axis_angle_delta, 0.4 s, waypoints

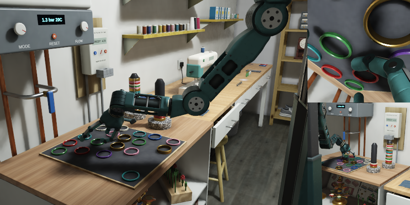R 658 -4 38, 45 -3 -89, -12 99 -10, 95, tips 0 -81 152, -2 -1 144, -73 42 153. Base. Camera 224 960 523, 21 -93 -30, -98 -22 0

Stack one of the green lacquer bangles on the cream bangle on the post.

position: 2.8 0.3 -1.6; gripper: 9.5; index: 0.0 0.0 0.0; middle: 0.0 0.0 0.0
base: 0.0 0.0 0.0
